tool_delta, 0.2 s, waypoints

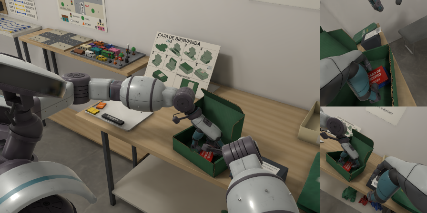R 248 732 806, 1 97 25, 53 -21 82, 49, tips 21 23 153, 29 93 155, 5 93 155. L 187 873 1052, 0 100 0, -93 0 38, 30, tips 24 -23 136, 24 -91 136, 9 -56 80. Base. Camera 898, -1 52 85, 100 1 0

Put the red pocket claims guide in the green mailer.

R500500500500500500499t500500500i500500500m500500500 L500500508500500500485t500490497i501509497m500500500 B500500500
